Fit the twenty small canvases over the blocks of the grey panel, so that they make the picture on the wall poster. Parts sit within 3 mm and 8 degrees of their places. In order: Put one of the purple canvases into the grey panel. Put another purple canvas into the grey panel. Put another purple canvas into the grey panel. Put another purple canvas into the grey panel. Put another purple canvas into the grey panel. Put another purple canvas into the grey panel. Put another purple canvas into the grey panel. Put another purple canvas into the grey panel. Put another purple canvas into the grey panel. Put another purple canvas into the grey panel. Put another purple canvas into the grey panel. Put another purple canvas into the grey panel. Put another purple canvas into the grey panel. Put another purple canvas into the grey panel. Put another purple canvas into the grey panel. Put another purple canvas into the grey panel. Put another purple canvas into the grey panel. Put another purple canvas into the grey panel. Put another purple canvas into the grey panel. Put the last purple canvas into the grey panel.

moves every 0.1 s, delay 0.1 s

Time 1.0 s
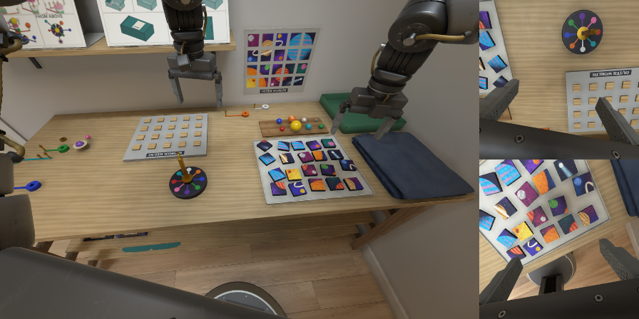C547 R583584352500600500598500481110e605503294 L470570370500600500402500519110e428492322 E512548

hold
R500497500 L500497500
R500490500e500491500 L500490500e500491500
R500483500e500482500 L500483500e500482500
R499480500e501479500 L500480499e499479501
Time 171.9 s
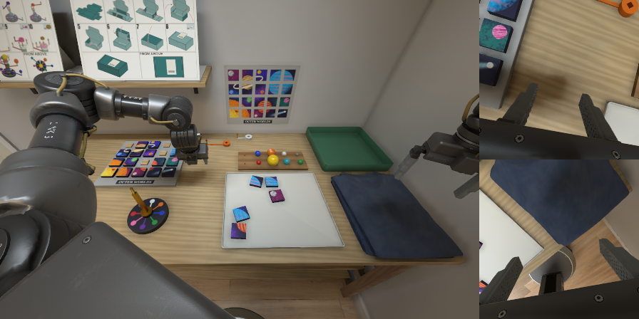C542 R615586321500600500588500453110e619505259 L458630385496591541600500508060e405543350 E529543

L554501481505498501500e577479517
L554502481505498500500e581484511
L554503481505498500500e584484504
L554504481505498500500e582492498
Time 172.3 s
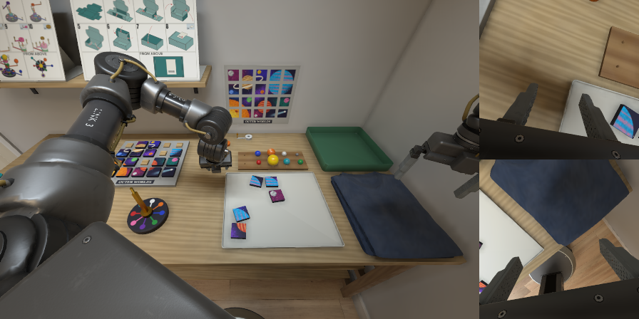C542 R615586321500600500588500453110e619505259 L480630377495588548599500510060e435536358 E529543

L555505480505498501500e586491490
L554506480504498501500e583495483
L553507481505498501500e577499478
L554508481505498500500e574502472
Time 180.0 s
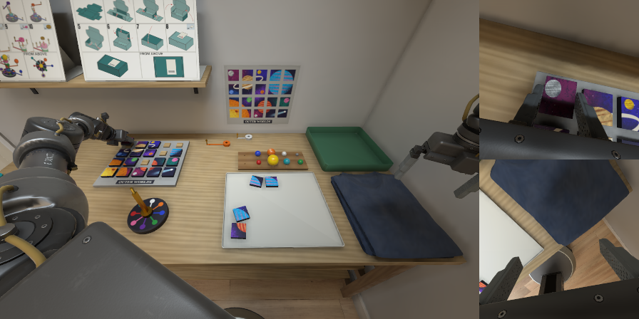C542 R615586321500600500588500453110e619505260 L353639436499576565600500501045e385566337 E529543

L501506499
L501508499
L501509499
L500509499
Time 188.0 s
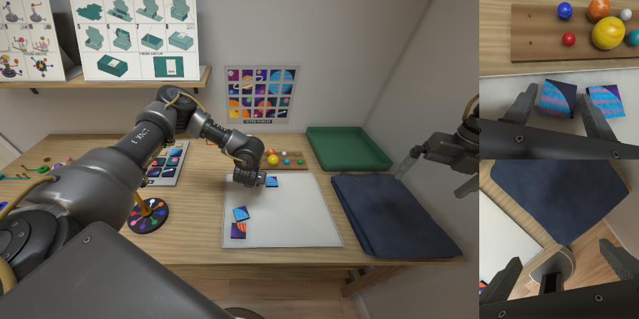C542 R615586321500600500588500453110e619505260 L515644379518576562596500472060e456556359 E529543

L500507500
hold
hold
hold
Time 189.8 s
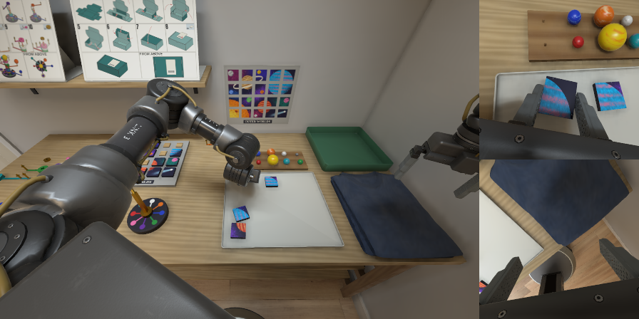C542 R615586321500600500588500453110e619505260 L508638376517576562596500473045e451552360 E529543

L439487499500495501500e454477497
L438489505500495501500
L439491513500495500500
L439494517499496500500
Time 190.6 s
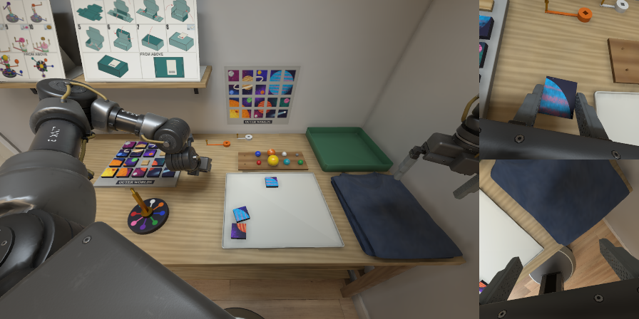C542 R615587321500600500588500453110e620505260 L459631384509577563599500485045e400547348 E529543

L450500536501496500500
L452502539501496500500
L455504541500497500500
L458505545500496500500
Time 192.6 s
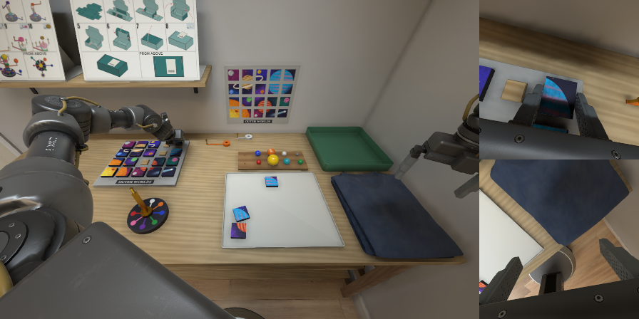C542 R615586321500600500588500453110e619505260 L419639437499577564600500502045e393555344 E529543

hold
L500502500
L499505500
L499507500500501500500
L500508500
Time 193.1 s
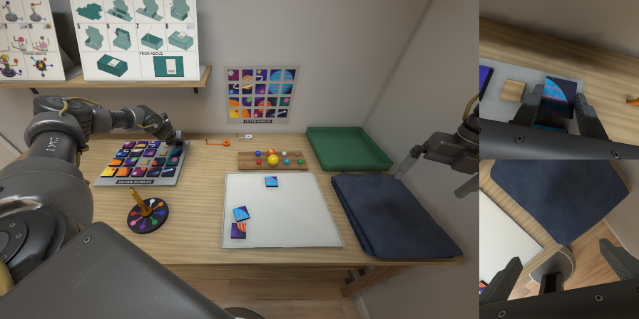C542 R615586321500600500588500453110e619505259 L419640437499577564600500502045e393555344 E529543

L500508500
L501508500500500500511
L500505500
hold
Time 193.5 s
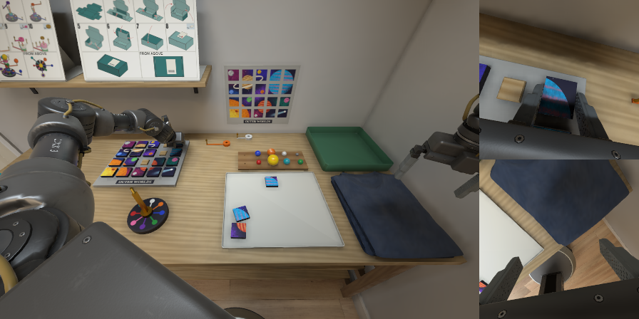C542 R615586321500600500588500453110e619505260 L419643437499576565600500501045e394557345 E529543

hold
hold
hold
hold
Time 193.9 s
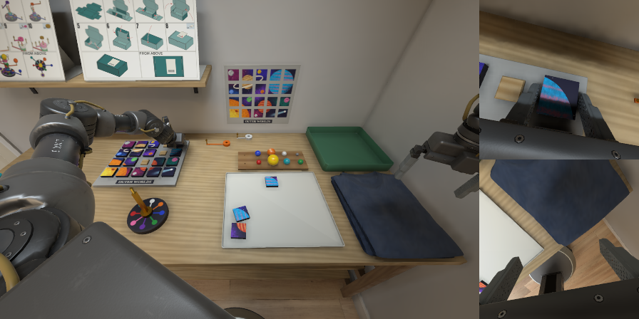C542 R615586321500600500588500453110e619505259 L419644437499577564600500501056e395557345 E529543

hold
hold
L499499499
hold
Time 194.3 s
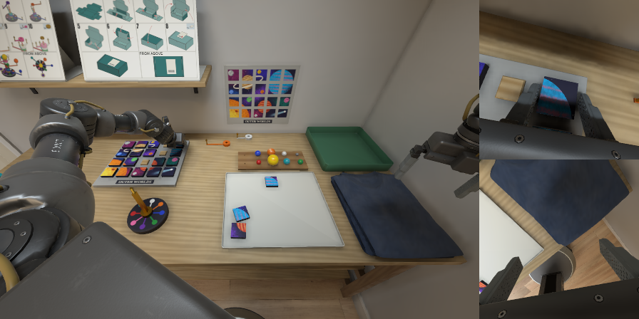C542 R615586321500600500588500453110e619505259 L419644437499577564600500501056e394557345 E529543

hold
hold
hold
L500486500
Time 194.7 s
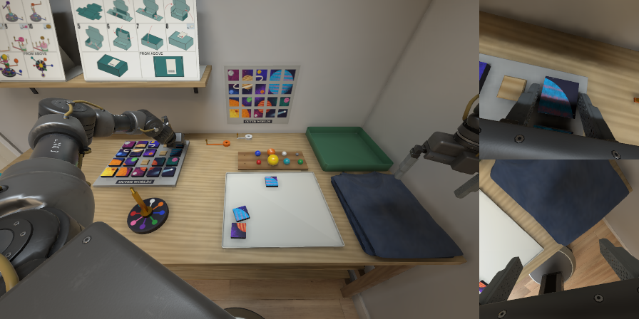C542 R615586321500600500588500453110e619505260 L419644437499577564600500501056e394557345 E529543

L502474498499499500460
L511470484497493500460
L520477467494486500460
L528482455492482499460e509483507
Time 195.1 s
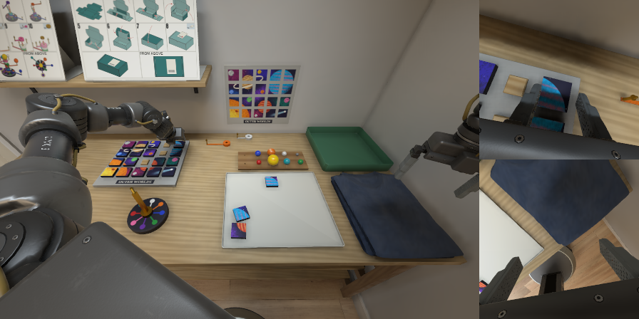C542 R615586321500600500588500453110e619505259 L420637435497578563600500504051e392554344 E529543

L532487451491481499464
L533491449491481498500
L533495448492481498500
L533497447492481498500e531489515
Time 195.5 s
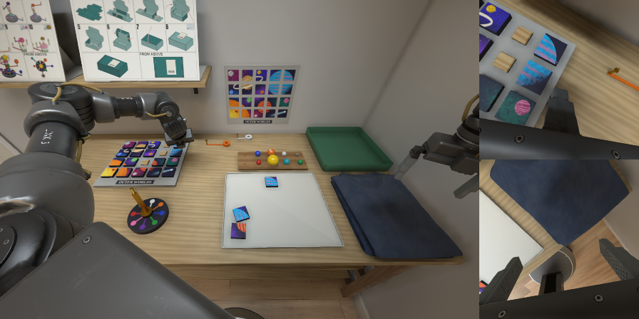C542 R615587321500600500588500453110e619505260 L432631416485584552596499529000e397548347 E529543

L534498446491481497500e537482516
L534499448491481496500e540473514
L535500447492481496500e542471512
L535501446492481496500e544472510
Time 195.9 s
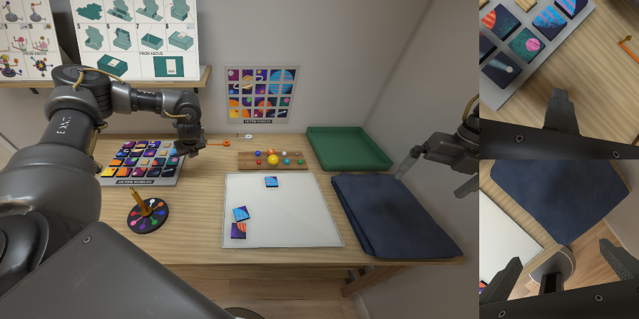C542 R615586321500600500588500453110e619505259 L446630396478590538586499552000e410541352 E529543

L535503446492481495500e541481508
L535504446493481494500e538486506
L536505446493481494500e535489505
L536505446493481494500e534493504
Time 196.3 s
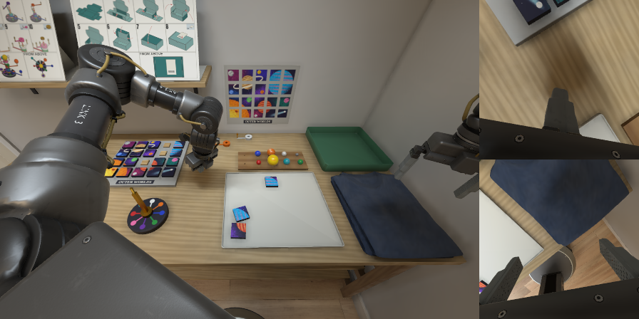C542 R615586321500600500588500453110e619505260 L461631372477595523568499574000e425533356 E529543

L536506447494481493500e532499503
L537508446494481492500
L537509447495481492500
L537510447495481492500
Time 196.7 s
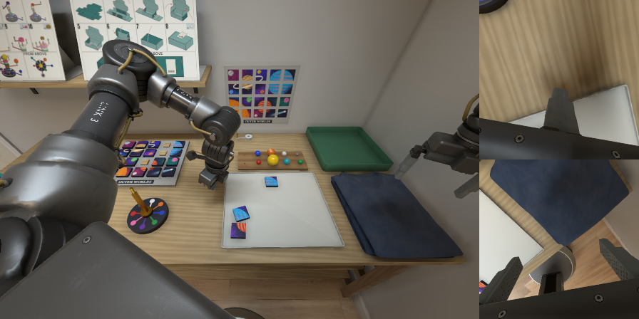C542 R615586321500600500588500453110e619505260 L475633352482598510547499588000e438532357 E529543

L537511448496482492500
L537513450497482492500e536514501
L536515451497482492500e537516500
L531516457497481491500e530519499
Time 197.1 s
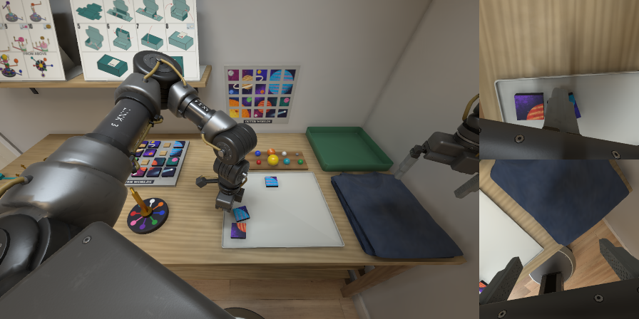C542 R615586321500600500588500453110e619505259 L490637332491600503523499597000e451537358 E529543

L524515466498482491500
L514510481499488494500
hold
hold
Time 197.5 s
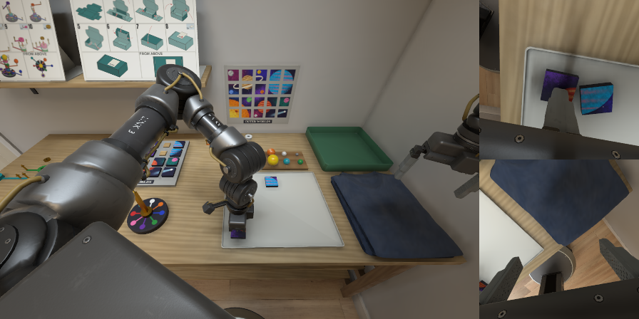C542 R615586321500600500588500453110e619505259 L499642320500600500503500600000e461543358 E529543

hold
L495501500
L491503500
L492506500
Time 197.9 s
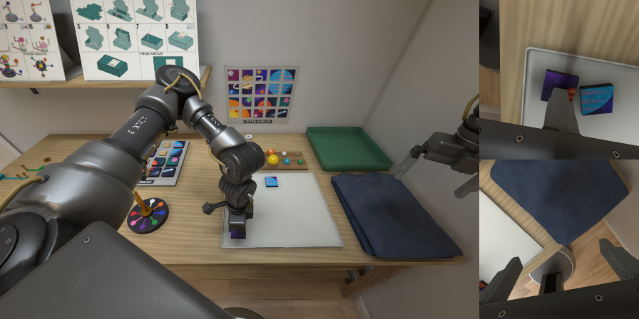C542 R615586321500600500588500453110e619505260 L497643321500600500503500600000e460544358 E529543

L496508500
L499509500
L500508500
L500507500
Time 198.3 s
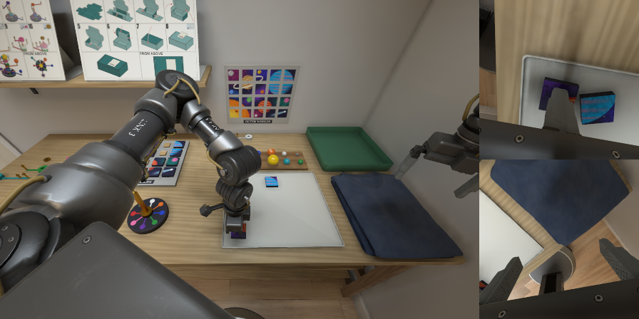C542 R615586321500600500588500453110e619505259 L496645321500600500504500600000e459547358 E529543

L501506500
L506503500
L513502500
L518501499
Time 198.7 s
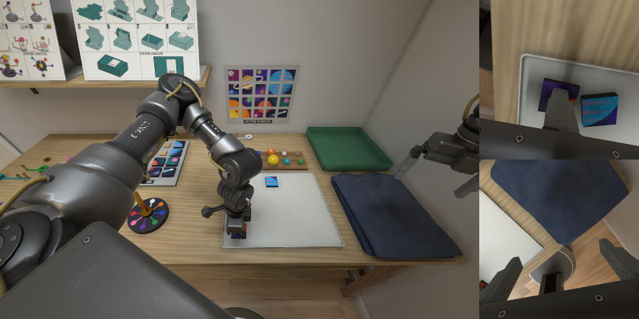C542 R615586321500600500588500453110e620505260 L497647321500600500503500600000e460549359 E529543

L519502499
L518502499
L518502500500499500500
L517502500
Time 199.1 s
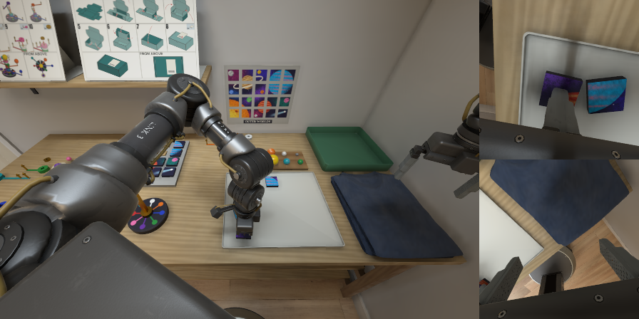C542 R615586321500600500588500453110e619505260 L503647320500600500503500600000e465548358 E529543

L517502500
L518502499
L517502499
L511501500
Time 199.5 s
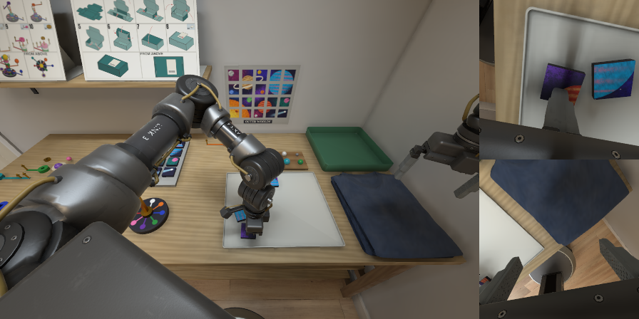C542 R615586321500600500588500453110e619505260 L511647320500600500503500600000e471549356 E529543

L505499500500500500540e504496499
L501495500500500500540e502492499
L499491500500500501540
L497490500500500507540
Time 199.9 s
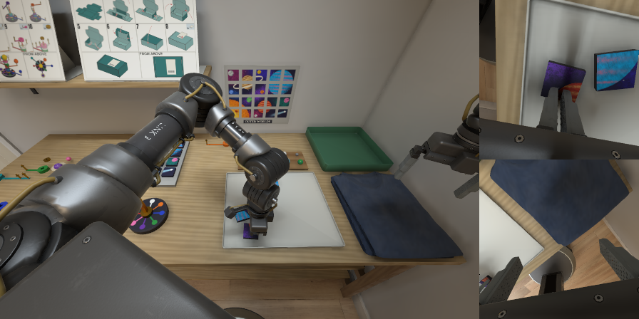C542 R615586321500600500588500453110e619505259 L513646320500600500503500600013e474547355 E529543

L495491500500500513540
L494493500501500517500
L493495500501500517500e531489486
L494497500501500511500e522489489
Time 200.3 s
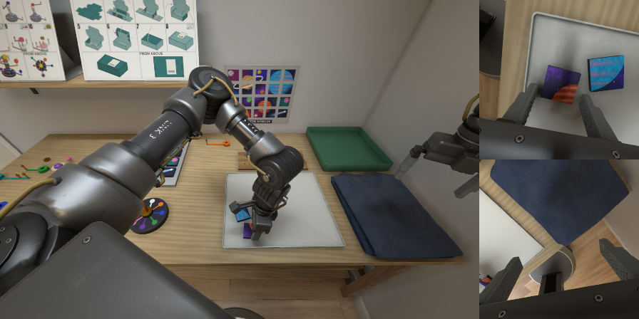C542 R615586321500600500588500453110e619505260 L511643320482598500503500600061e481543352 E529543

hold
L498500500500500501500
hold
hold
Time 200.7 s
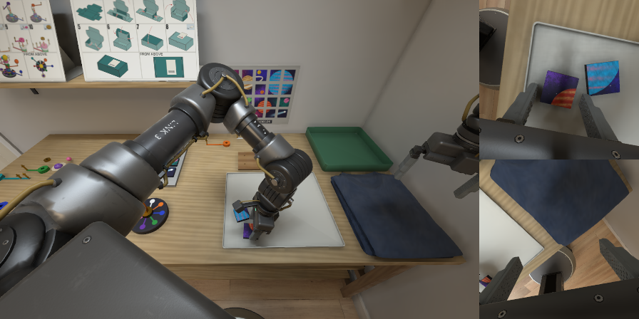C542 R615586321500600500588500453110e619505260 L510643320476597501503500600061e486541349 E529543

L498504500500502500500
L495508500500503500500
L495510500500503500500
L497509501
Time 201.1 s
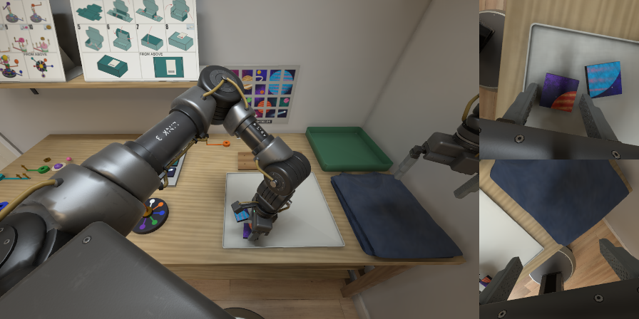C542 R615586321500600500588500453110e619505260 L509644320475597501505500600061e486542350 E529543

L500509501
L500508500
L500507499
L500505500
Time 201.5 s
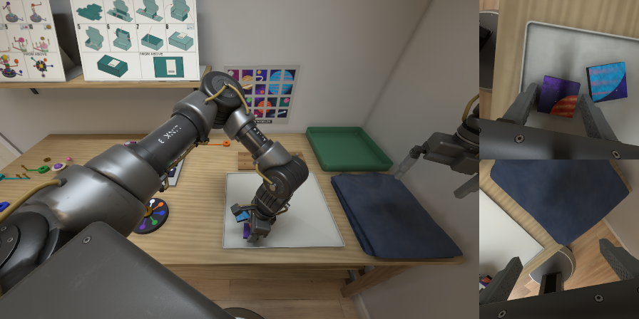C542 R615586321500600500588500453110e619505260 L508648320475597501506500600061e486545350 E529543

L500503500
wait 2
L500500500500500500482
hold
L500500500
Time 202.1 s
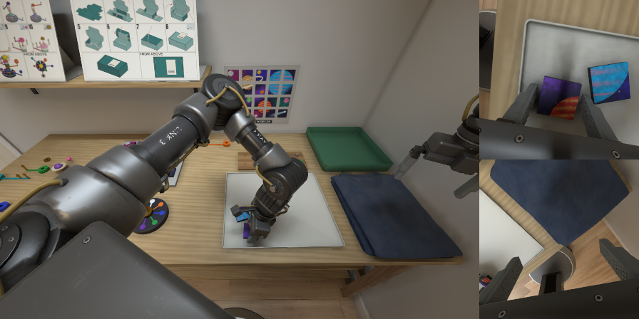C542 R615586321500600500588500453110e619505260 L508649320475597501506500600061e487546350 E529543

hold
hold
hold
hold
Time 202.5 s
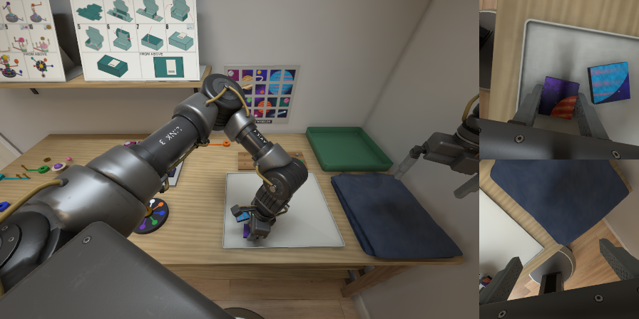C542 R615586321500600500588500453110e619505260 L508649320475597501506500600046e487546350 E529543

hold
L500486500500500500497
L499474503500501500500
L491470518500506500500
L480477534500512500500
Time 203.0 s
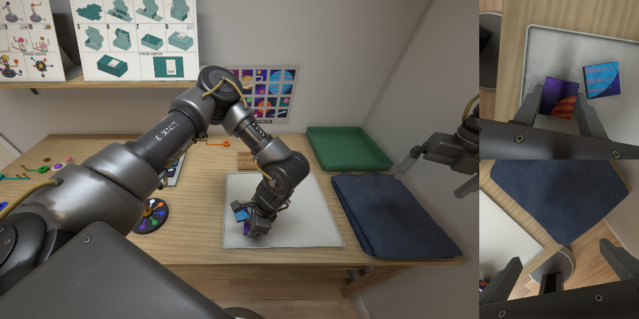C542 R615586321500600500588500453110e619505259 L508643321476597502507500600045e486542350 E529543

L470482544500516500500e460476511
L464486546500517500500
L459488545500517500500
L456489544500517500500
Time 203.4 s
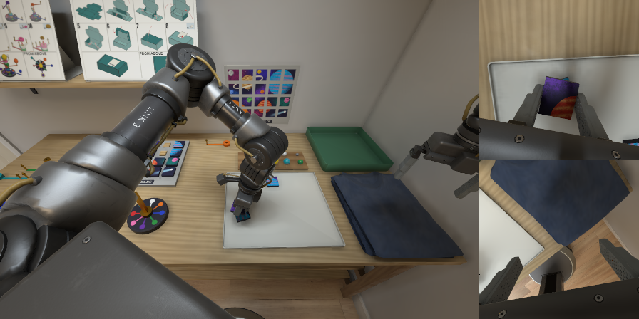C542 R615586321500600500588500453110e619505259 L496636338477597507528500596045e471533354 E529543

L454492542500516500500
L453494541500516500500e445491502
L452495540500517500500
L453495538501517500500
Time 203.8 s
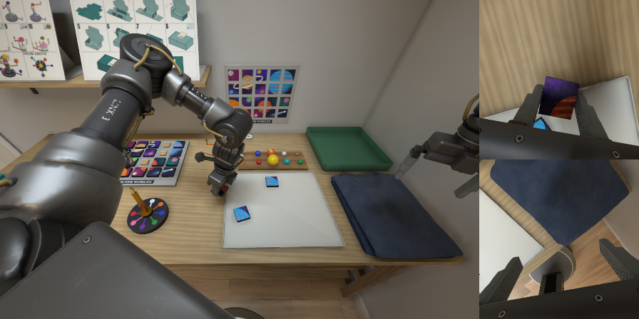C542 R615586321500600500588500453110e619505259 L480633353479597511546500589045e448529357 E529543

L451497536501517500500
L451498535501517501500
L449499535500517501500e437512488
L450499535500517500500
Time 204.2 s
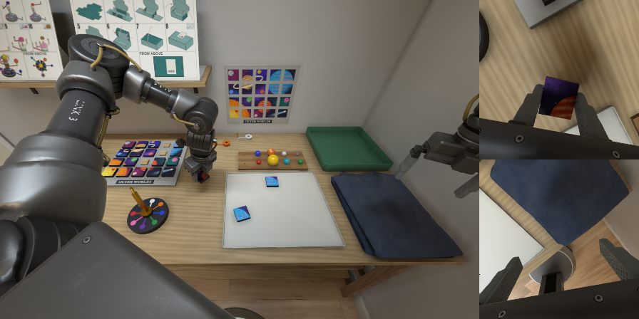C542 R615586321500600500588500453110e619505259 L458631370482597516568500573045e424529354 E529543

L449500533500517500500e441516481
L447501533501517500500e447518479
L448502531501517501500e451522478
L447503531501517501500e456522477
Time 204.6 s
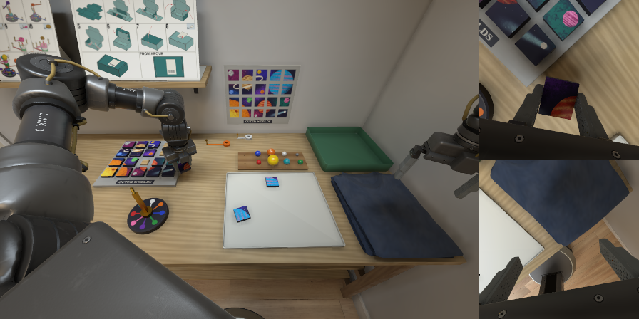C542 R615586321500600500588500453110e619505259 L437632383487597520583500556045e401535347 E529543

L447504529500517500500e462521477
L445505528500517500500e466519477
L446506526501517500500e471520479
L445507524501517500500
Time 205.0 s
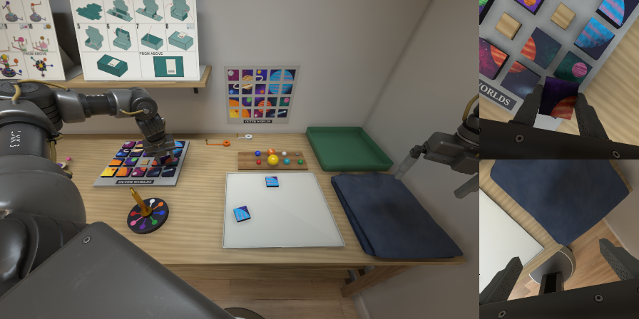C542 R615586321500600500588500453110e619505259 L416634394492597522593500536045e385544338 E529543

L444510521501517501500
L446512518501517500500
L454513512500517500500
L462512507500516500500
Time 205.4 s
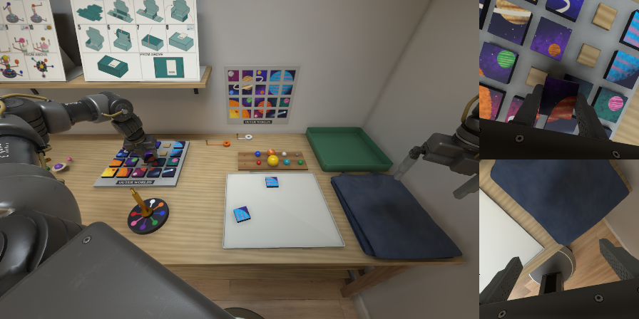C542 R615587321500600500588500453110e620505260 L394638402497597524599500514045e378550332 E529543

L479507503501511501500
L492503500
hold
hold
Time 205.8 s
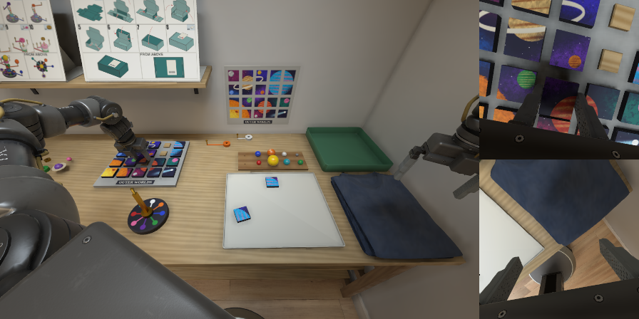C542 R615587321500600500588500453110e620505260 L386641403500597524600500501045e376552330 E529543

hold
L500500500
L500501500
L501503500
L503505501500499500500
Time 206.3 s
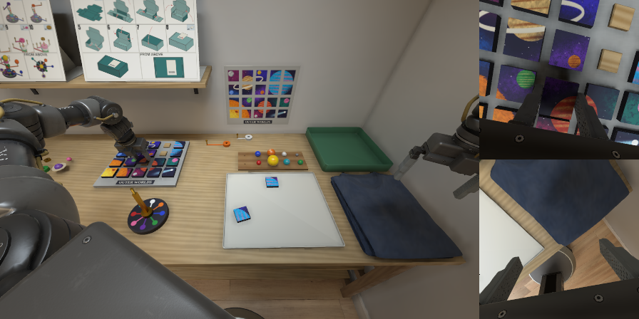C542 R615587321500600500588500453110e620505260 L386641403499597525600500501045e376552330 E529543

L502508501
L501509501
L500509499
L500507500500500500511
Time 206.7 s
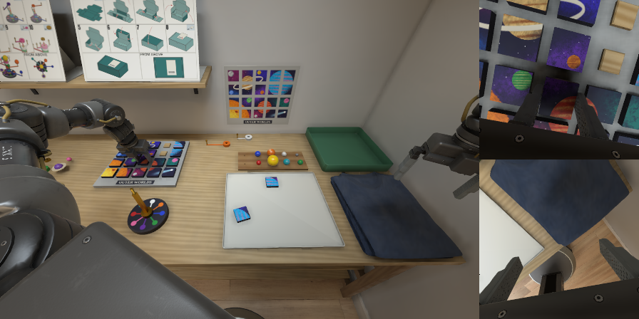C542 R615587321500600500588500453110e619505260 L387644403499597524600500502045e377552331 E529543

hold
hold
L500504500
L500501500
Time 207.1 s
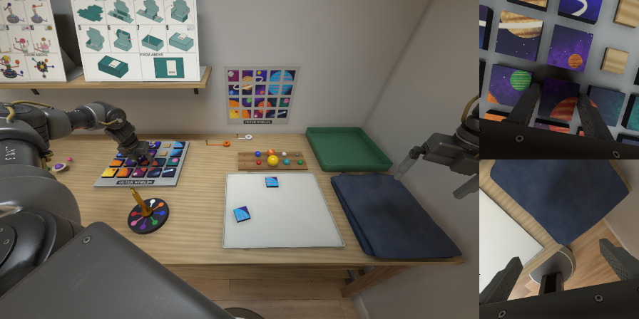C542 R615587321500600500588500453110e619505260 L387646404499597525600501502054e377553332 E529543

hold
hold
hold
hold
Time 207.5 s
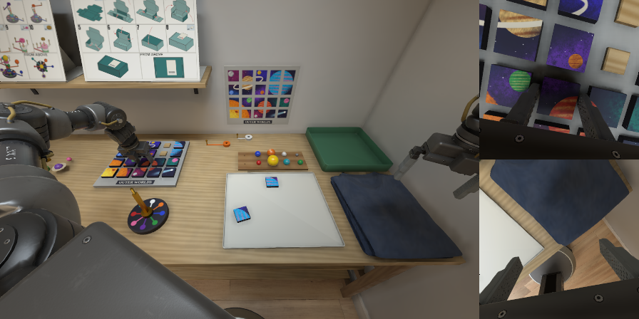C542 R615587321500600500588500453110e619505260 L387646403499597524600500502056e377553331 E529543

L500486500
L503473500500501500504
L520470500502506499500
L538477500504511500500
